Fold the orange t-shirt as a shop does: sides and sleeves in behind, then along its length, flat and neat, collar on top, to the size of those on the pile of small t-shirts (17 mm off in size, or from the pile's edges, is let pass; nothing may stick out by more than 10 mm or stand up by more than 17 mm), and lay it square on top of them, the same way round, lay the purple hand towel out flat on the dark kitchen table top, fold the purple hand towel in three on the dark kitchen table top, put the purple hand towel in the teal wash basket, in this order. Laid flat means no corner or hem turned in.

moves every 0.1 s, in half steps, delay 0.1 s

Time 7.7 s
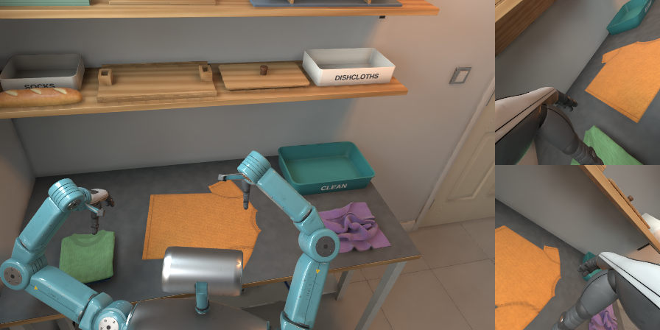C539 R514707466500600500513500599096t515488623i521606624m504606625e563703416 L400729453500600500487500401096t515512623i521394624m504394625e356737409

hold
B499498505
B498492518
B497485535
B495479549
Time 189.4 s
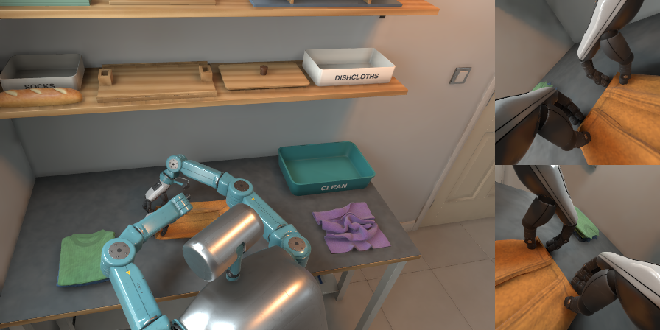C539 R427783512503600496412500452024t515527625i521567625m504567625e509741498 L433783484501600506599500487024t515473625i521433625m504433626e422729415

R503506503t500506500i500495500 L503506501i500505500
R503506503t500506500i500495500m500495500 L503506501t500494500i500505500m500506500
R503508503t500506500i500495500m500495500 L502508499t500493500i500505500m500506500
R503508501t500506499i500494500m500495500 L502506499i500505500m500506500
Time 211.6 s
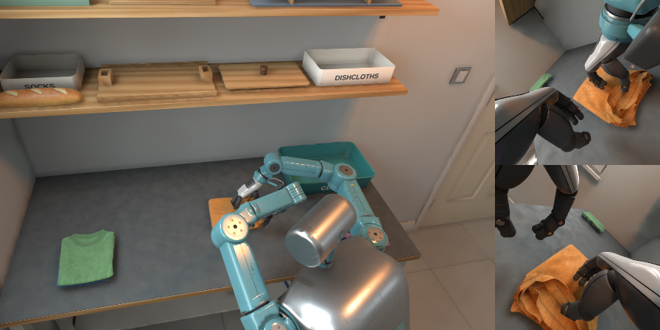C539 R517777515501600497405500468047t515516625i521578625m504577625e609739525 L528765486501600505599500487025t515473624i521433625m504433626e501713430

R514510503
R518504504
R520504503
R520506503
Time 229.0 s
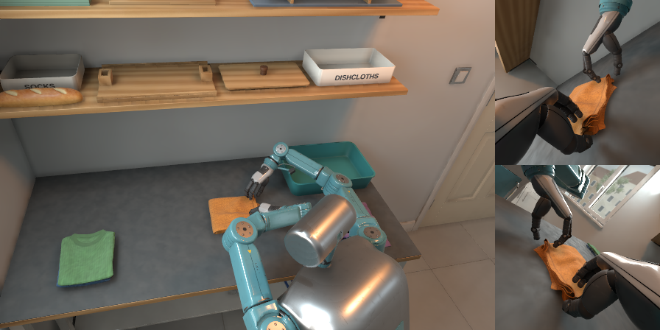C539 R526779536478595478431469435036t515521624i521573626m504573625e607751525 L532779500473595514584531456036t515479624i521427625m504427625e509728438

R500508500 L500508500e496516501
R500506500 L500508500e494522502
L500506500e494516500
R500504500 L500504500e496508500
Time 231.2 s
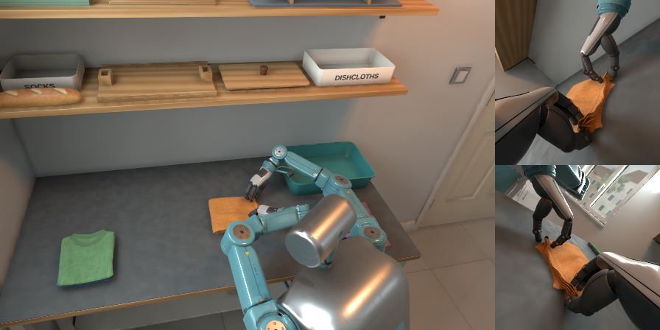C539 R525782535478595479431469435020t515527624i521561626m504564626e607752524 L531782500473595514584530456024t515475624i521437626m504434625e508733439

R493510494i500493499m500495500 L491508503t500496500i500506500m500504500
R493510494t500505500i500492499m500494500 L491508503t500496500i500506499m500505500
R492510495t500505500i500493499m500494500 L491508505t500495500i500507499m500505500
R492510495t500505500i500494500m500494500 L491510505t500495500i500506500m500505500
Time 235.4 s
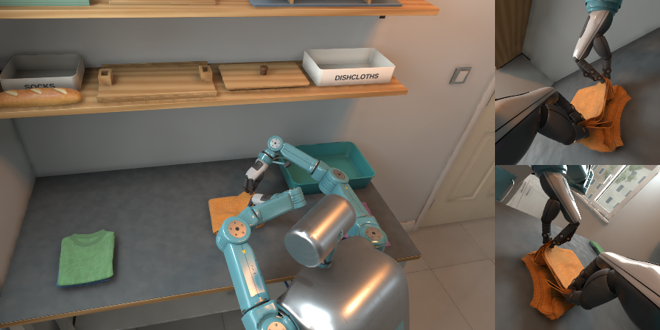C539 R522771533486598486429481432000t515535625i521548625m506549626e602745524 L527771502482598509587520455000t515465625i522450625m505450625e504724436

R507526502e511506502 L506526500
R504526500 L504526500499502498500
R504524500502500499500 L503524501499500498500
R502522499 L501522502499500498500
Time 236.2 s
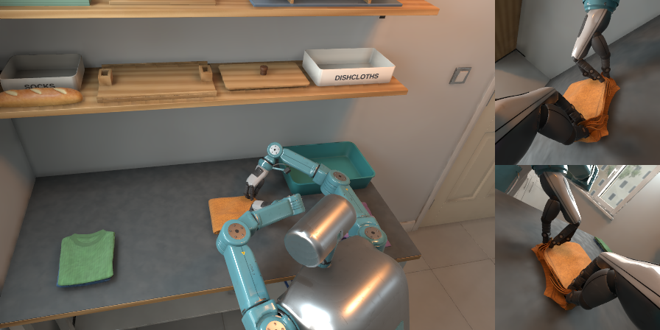C539 R523779533488598488429483432000t515535625i521548625m506549626e604747524 L528779502484598508587518454000t515465625i522450625m505450625e504729437

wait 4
Rt503530487i498485493m499494496 Lt503471487i498517492m499505496
Rt501506496i500508501m499513500 Lt501496497i499495499m499488500
Rt500484499i500524501m498529501 Lt500518500i500475500m499479500
Rt500477500i500529500m499524501 Lt500523500i501475500m500475500
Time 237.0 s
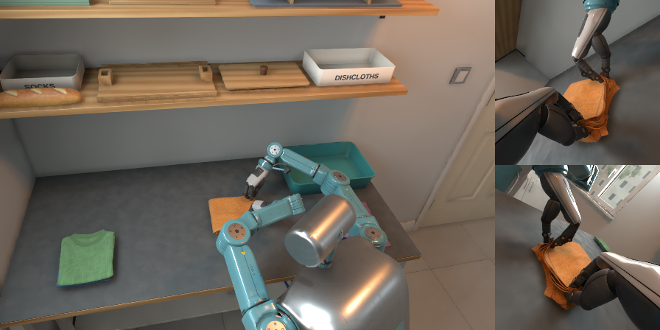C539 R523779533488598488429483432004t515537624i521554626m505557625e604747524 L528779502484598508587518454004t515464624i520446626m504443625e504729437

Rt500477500i500524498m499516499 Lt500522500i501477499m500481500
Rt500490500i500510499m500506499 Lt500509499i500490499m500491500
Lt500502500i500496500
hold
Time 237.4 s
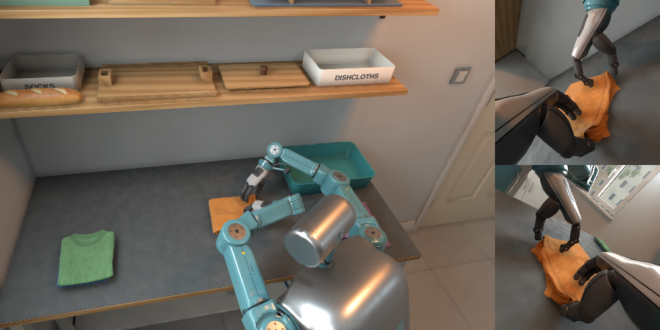C539 R523779533488598488429483432050t515514624i521580625m504579625e604747524 L528779502484598508587518454050t515486624i521420625m504421625e504729437

hold
Li500501500
R504498499 L502498499
R506496500 L506494500
R505496502500504500500 L507494502500498500500
R503496501502506499500 L503496501499496498500
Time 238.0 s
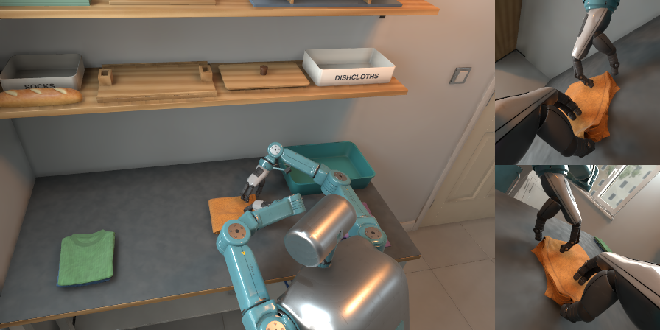C539 R523778533488598488429483432050t515514624i521580625m504579625e605747524 L529778502484598508587518454050t515486624i521421625m504421625e504729437

R499496498501508497500 L500498500499494498500
R497496499501510497500 L499498498499492498500
R497498499501510497500 L499496498499490496500
R498496501503512497500 L497496499499488496500
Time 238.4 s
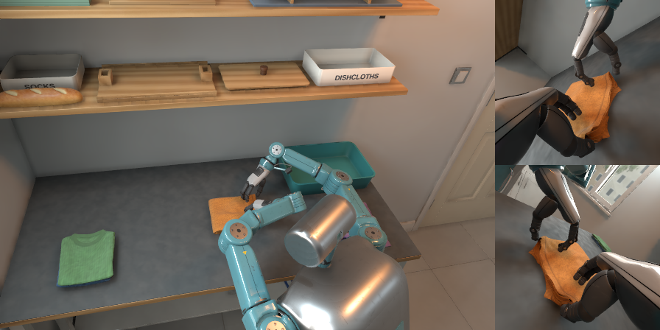C539 R524778533488599490424484437050t515514624i521580625m504579625e607747525 L529778502486599507590516459050t515486624i521421625m504421625e506729438

R497496499503514497500 L497496499499488496500
R497496499501514497500 L500496500499488496500e511494502
R497496499501512497500 L500496500499488496500
R499494498504512499500 L499496498499490496500
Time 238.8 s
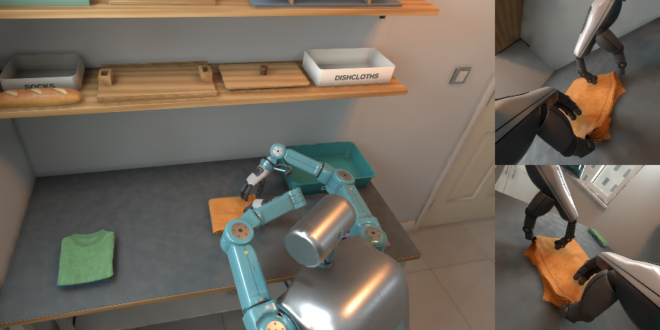C539 R523777533490599492418487444050t515514624i521580625m504579625e609746525 L529777501488599505593513466050t515486624i521421625m504421625e507729438

R499496498503512497500 L497496499497490497500
R497496499501512497500 L498496501497490499500
R498498501501510497500 L500498500499492498500
R500498500502508499500 L499498498499494498500
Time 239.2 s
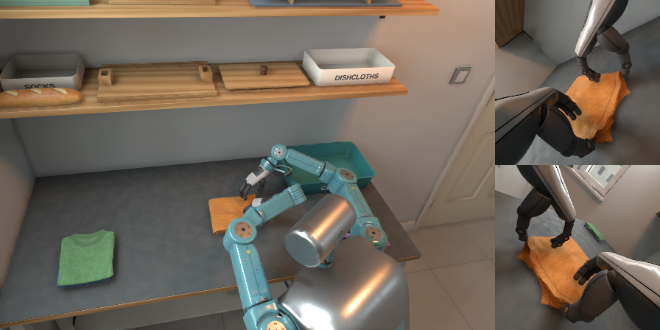C539 R523776533491599495413490452050t515514624i521580625m504579625e611745525 L529776501490599502596510474050t515486624i521421625m504421625e510729439

hold
L500500500500498500500
hold
hold
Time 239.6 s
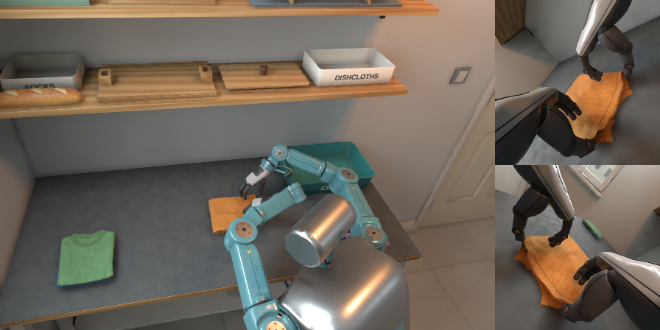C539 R523776533491600496412490454050t515514624i521580625m504579625e612744526 L529776501491600502597510476050t515486624i521421625m504421625e510729439

R500504500 L500502500
R500508500499500498500 L500506500
R500512500 L500512500
R500514500 L500514500502500499500
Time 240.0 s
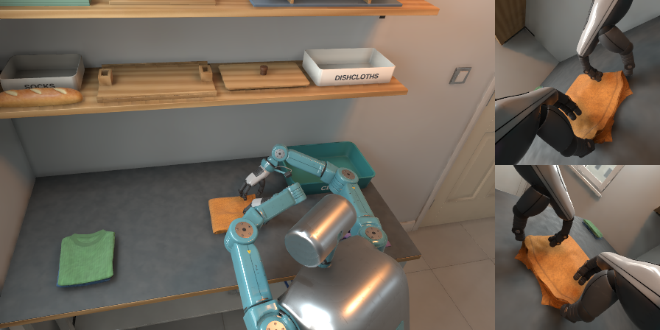C539 R523777533492600495412491454050t515514624i521580625m504579625e612745526 L529777501490600502597510477050t515486624i521421625m504421625e510730439

R500514500 L500516500
R500516500 L500516500499500498500
R500516500 L500516500
R500514500 L500514500
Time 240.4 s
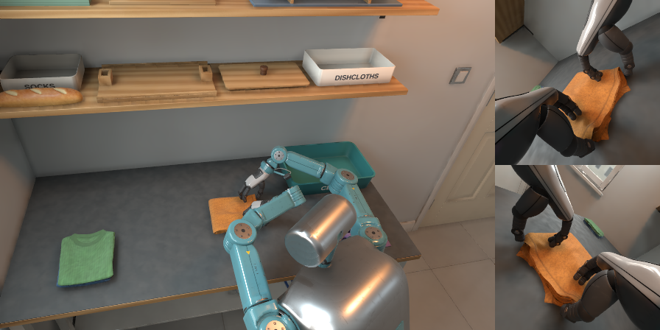C539 R523780533492600495412491454050t515514624i521580625m504579625e612747525 L529780501491600502597509477050t515486624i521421625m504421625e509732439

R500512500 L500512500
R500510500e503496501 L501508502502500499500
hold
L500502500
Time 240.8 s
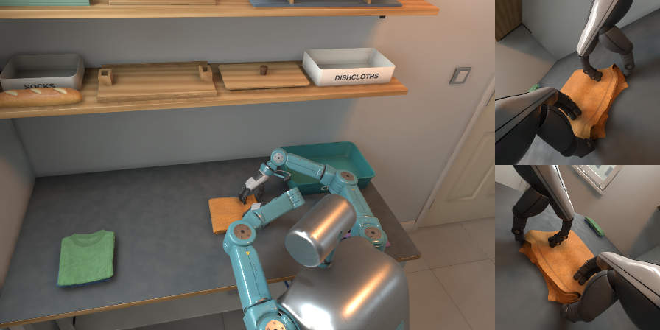C539 R523782533492600495412491454050t515514624i521580625m504579625e613747526 L529782501492600502597509477050t515486624i521421625m504421625e509733439

Rm499500500
hold
R500502500499500498500
Ri500499500
hold
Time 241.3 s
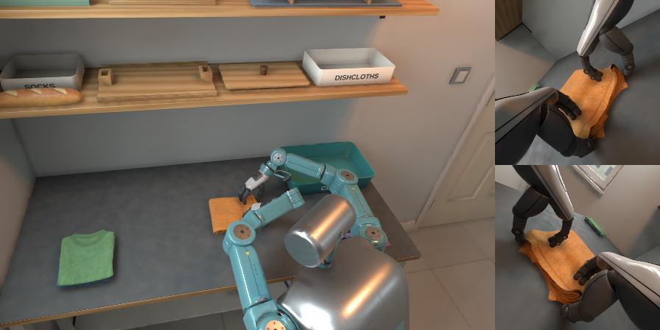C539 R523782533492600495412491454051t515514624i521580625m504579625e613746526 L529782501492600503597509477050t515486624i521421625m504421625e509733439

R501502502
R500504500m501500500 L500504500
R500506500 L500506500
R500506500 Lm500499501
R500506500 L500506500
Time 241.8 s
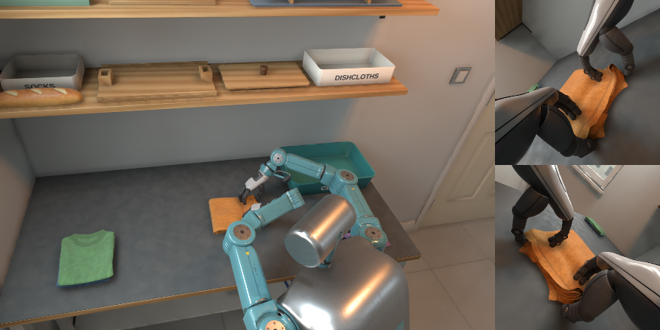C539 R523783533492600495412491454050t515514624i521579625m504579625e612747526 L529783501491600503597509477050t515486624i521421625m504421625e509733439

R500506500
hold
R501506502
hold
R500506500
hold
Rt500505500i500495500m500495500 L501506502t500495500i500505500m500505500
R497508499500500500500 L499508503498500501500
R497508499501500502500t500505500i500495500m500495500 L496508501499500503500t500495500i500505500m500505500
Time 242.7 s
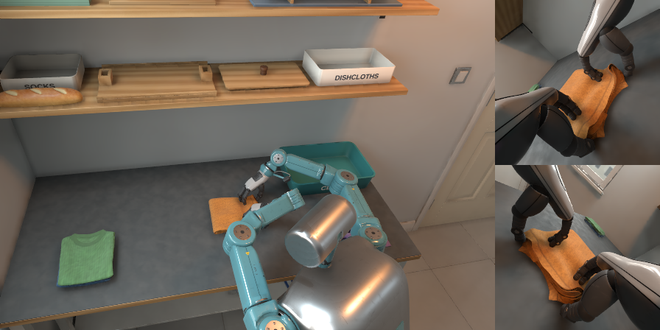C539 R523783533492600495412491454048t515515624i521578625m504578625e612747526 L528783501491600503597509477048t515485625i521421625m504421625e509733439

R497508499501498502500t500504500i500495500m500495500 L496508501499500503500t500496500i500505500m500505500
R496508500t500504500i500495500 L494508502t500495500i500505500m500505500
R493508498498500501500t500505500i500495500m500495500 L494508502501500502500i500506500m500505500
R495510498497500503500i500494500m500495500 L492508503501500504500t500494500i500506500m500505500
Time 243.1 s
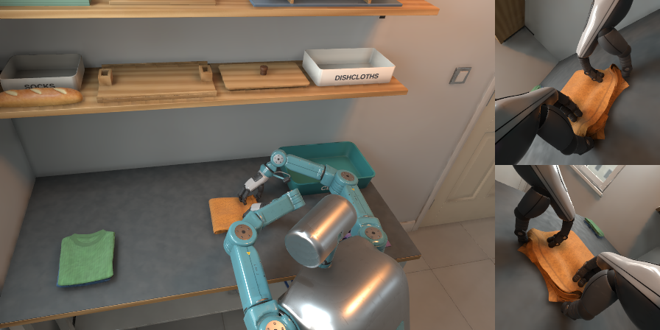C539 R522783532490599495412489454040t515518625i521573626m504573625e612748526 L527783501489599503597512477039t515481625i521427626m504427625e509733439

R495510498t500505500i500494500m500495500 L492510503500500504500t500494500i500506500m500505500
R495510498497500503500t500506500i500494500m500495500 L492510503500500504500t500493500i500507500m500505500
R493510498498500505500i500493500m500495500 L491510503500500506500t501492500i500507500m500506500
R493512498496500506500t500507499i500493499m500495500 L491512503501500508500t501490499i500507499m500506499
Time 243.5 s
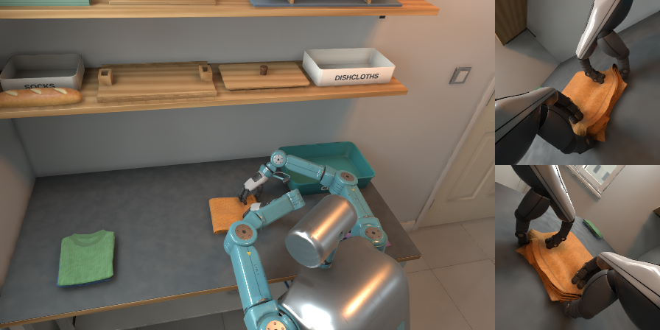C539 R521783532488599494412486454033t515520625i521568626m504568625e613748526 L527782502486599503596514477036t515482625i521432626m504431626e510733440

R492512496496500506500t500508499i500492499m500495500 L488512502502500510500t501488499i500508500m500506500
R490512497495500508500i500493500m500495500 L486514503502498512500i500507500m500505500
R491512499495500510500t501507500m500495500 L486514503503498514500i500507500m500505500
R493514498493498511500t501507500i500494500m500495500 L486514503502500516500t501489499i500508499m500506500
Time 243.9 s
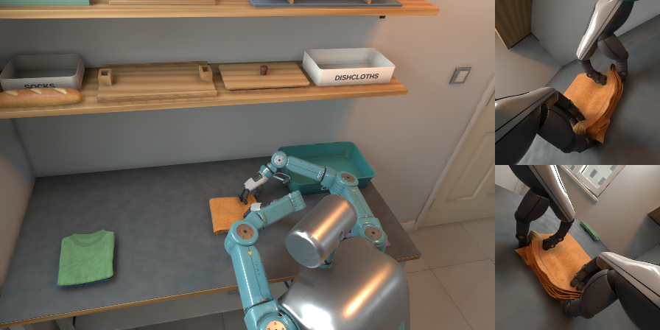C539 R520782531483598492413481455024t514522625i521560626m504562625e613750525 L526782502481598505595519477026t514480625i521440626m504438626e510733440

R492514496490498514500t500507500i500493500m500495500 L488516502503500520500i500508499m500506500e510516505
R490516497491500516500t500510499i500493499m500494500 L488516502503498520500t500491499i500507499m500506500e513520506
R490518497492500514500t500510499i500492498m500494500 L486516503503498514500t500491499i500506498m500506499e506518504
R491516499495500508500t501509499i500493498m500494499 Lt500491499i500506498m500506499
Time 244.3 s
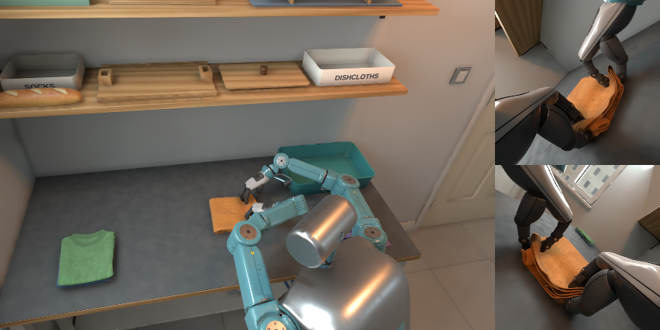C539 R519782531474596487415471456014t515525625i521553626m504556626e615753525 L525782502471595507593530477012t515474625i521448626m504445626e513734441

R493516498t500508500m500494500 L488514502i500504499m500506500
Rt500503500m500494500 Lt500498500i500501500m500506500
Rt500508498m500497498 Lt501491498i499504498m500503498
Rt502522493i498487494m500493495 Lt502476492i498514494m501507495
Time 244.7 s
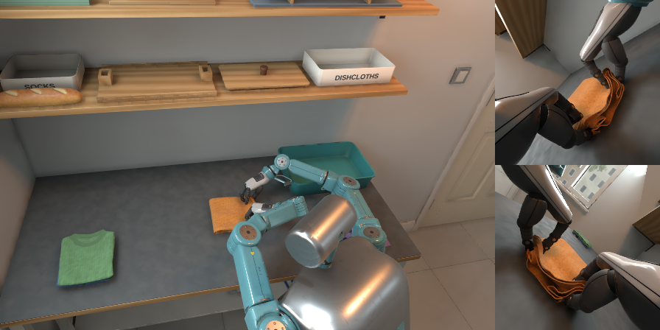C539 R518782530471594485416467456006t515529625i522550626m504551627e616754525 L524782502468595508592533478006t515471625i522449626m504450627e512735441

Rt504534486i497479489m501489493 Lt504464486i497521490m501511493
Rt504538483i496476487m501487493 Lt504462483i496523488m501513493
hold
Li496523488
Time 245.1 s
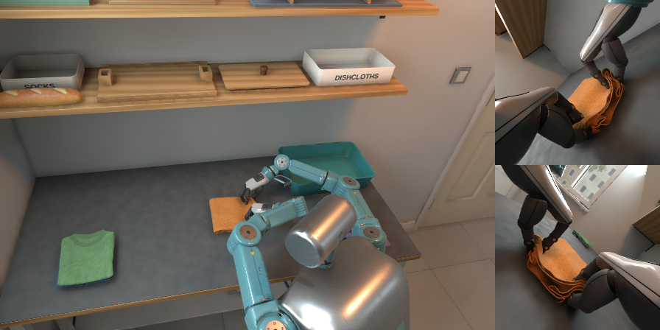C539 R518782530471594485416467456003t515532625i521549625m506551625e616754525 L524782502468594508592533478003t515469625i522451625m503449626e513735441

Ri497476487 Lt504463483
hold
hold
R496506500 L494506502497500499500t504462483m497513493
R496498500500500496500 L492498503497500497500
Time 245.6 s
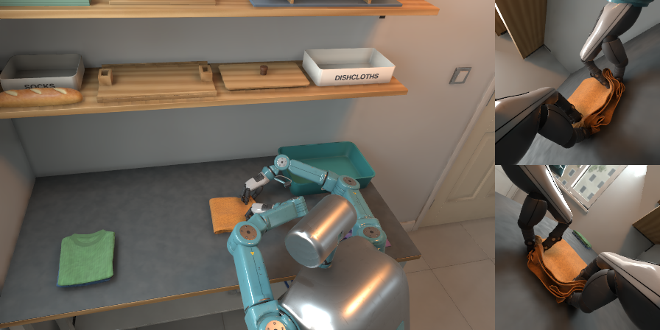C539 R518782530471594485416467456003t515532625i521549625m508550625e616754525 L524782502468595508592533478003t516468625i522451625m506449626e512735441

R496488500502500493500 L492488501498500494500i496524487m499515492
R495480498504500492500 L493480498497500492500t505461482m504514493
R495476498504500494500 L496476500497500492500
R496474500504500494500 L496474500499500492500
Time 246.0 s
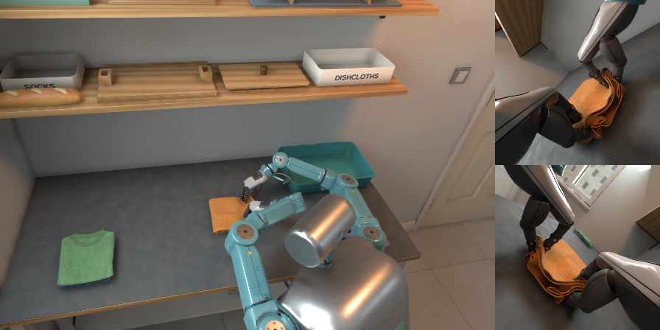C539 R517779530475596487415472456002t515532625i521549625m508550626e614751525 L522779502473596506593528477003t515468625i522451625m503450626e510733440

R498476501504500492500 L496474500499498492500
R496476500504500492500 L496476500497498492500
R496478500504500492500 L498480501497500492500e496482495
R497480499504500494500 L498482501498500494500e498480494
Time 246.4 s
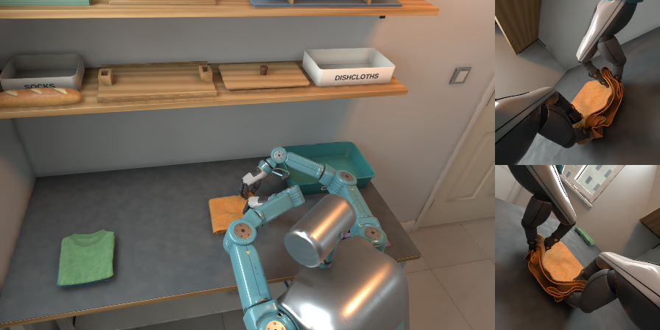C539 R517773530481598490413478455002t515532625i521549625m508550626e611747525 L522773502479598505595522477003t515468625i522451625m503450626e509730439

R497488499 L498488501499500496500e499486496
Re500490500
L498500501
hold
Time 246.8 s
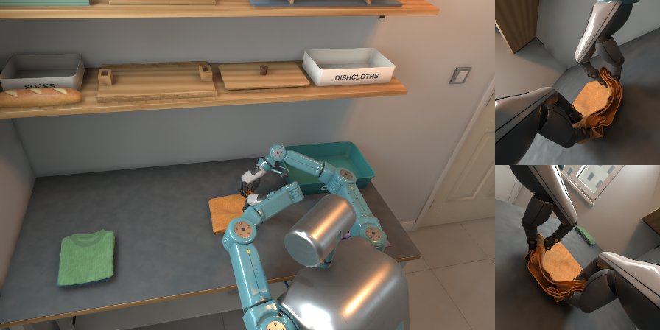C539 R516772530482598491413480455002t515532625i521549625m508550625e610744525 L522772502480598504595520477003t515468625i522451625m503450626e509728438

hold
hold
L500502500
R500502500
L500502500
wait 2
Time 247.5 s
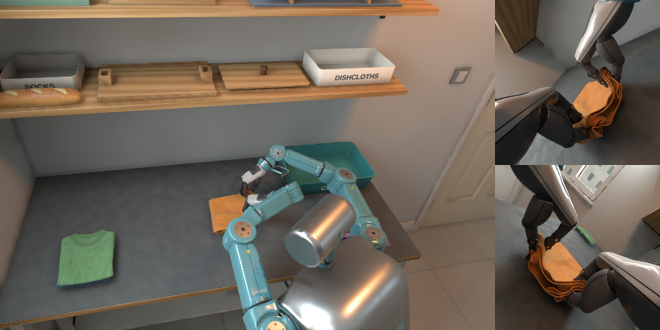C539 R516772530482598491413480455002t515532625i521549625m508550625e610744525 L522772502480598504595520477003t515468625i522451625m503450626e509728438

hold
R497486499499498498500 L497486499501500497500
R493470498500498496500 L493470498500500496500e495472491
R489460498502500495500 L490462497500500494500e493464488
R489462500502500495500 L490462497500500496500e493466486
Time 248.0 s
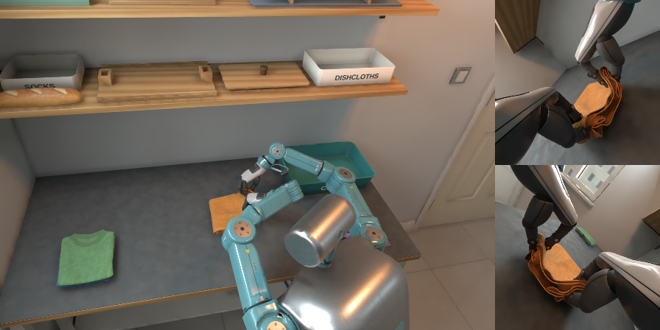C539 R515768530484598491413482454002t515532625i521549625m508550625e607741525 L521768502482598504596518477003t515468625i522451625m503450626e508723437

R487462500500500494500 L489462498502500495500e493464486
R486462497500500494500 L486462497502500493500e490466484
R484460497502502493500 L483462495502500493500e487468483
R480458497502502495500 L483460495502502493500
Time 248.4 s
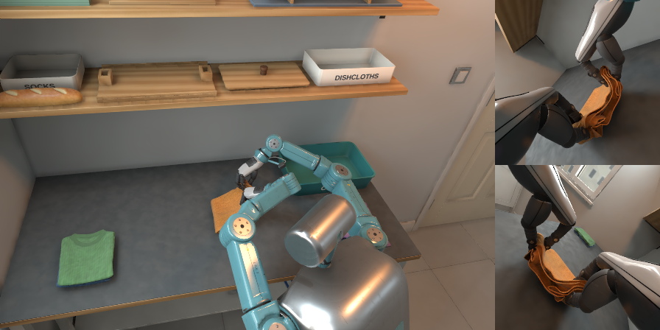C539 R513760529488599492412486454002t515532625i521549625m508550625e601735523 L518760501487599506596514477003t515468625i522451625m503450626e506716433

R476460498502502493500 L477458496500502494500e483472478
R471458498502502493500 L473456495499502492500e485466476
R469456497502502493500 L472456493501502491500e482468475
R469458497502502493500 L468458493502502493500e476480477
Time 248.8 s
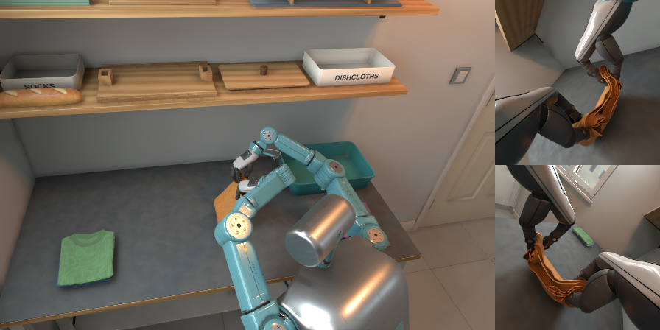C539 R508750529493600493411491456002t515532625i521549625m508550625e590728518 L514750500492599506597509476003t515468625i522451625m503450626e502710429

R474462493501504491500 L469462492502502493500e477484479
R481464490502504493500 L472464489501504491500e478478474
R491464482502510495500 L475464479500510494500e474470465
R497466474502516495500 L477466472500516496500t504461482e465472457
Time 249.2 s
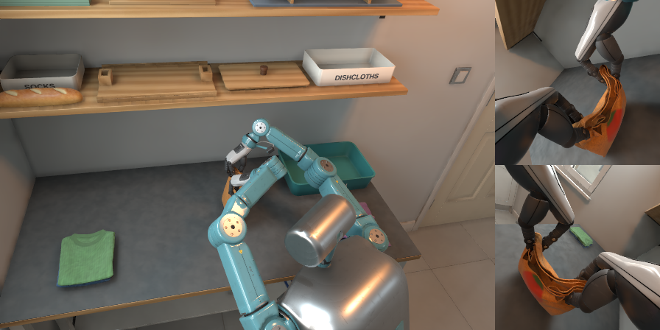C539 R503743527498600494410496457002t515532625i521548625m508550625e582722512 L508743499497600508597505474003t515469625i522451625m503451626e499706425

R498470465501520497500 L478470463501520497500
R499470456499520498500 L479472454499520498500
R499474451499520498500 L477474449499520496500
R498478449501520497500 L475478450499520496500
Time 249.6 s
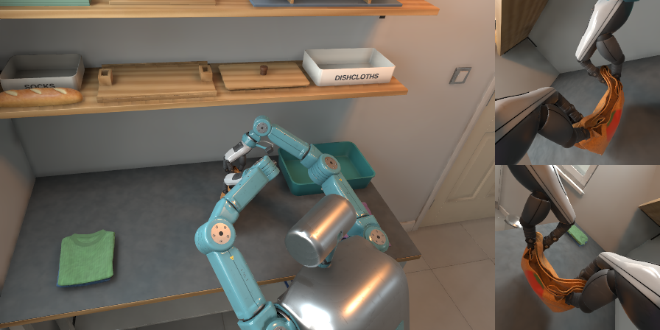C539 R503736519500600494404499472002t515532625i521548625m508550625e587717513 L503736490501600508592503460003t516469625i521451625m503451626e487701412

R494482449499522498500 L473482450499522496500
R493484452499524498500 L472486453499524498500
R490486450499524498500 L466488455499524498500
R488488449499524498500 L462488454497524497500e457512441
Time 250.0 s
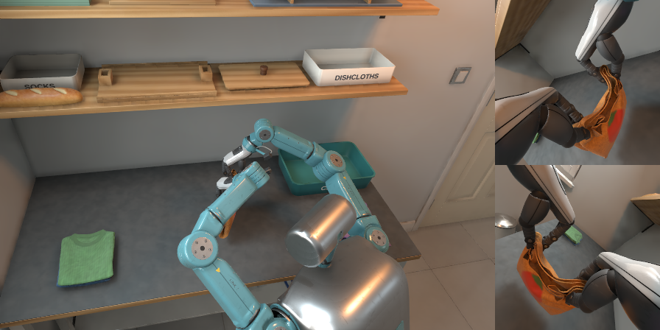C539 R502732509501600495401500486002t514532625i521548625m508550625e589714513 L498732480503600508585501447002t516468625i521451625m503451626e479702403

R485490448497524499500 L460488455497524497500e462510437
R485490448497524499500e495470481 L460490455499524498500
R485490448499524498500 L460490455499524498500
R484490446500524500500 L460492455499526498500
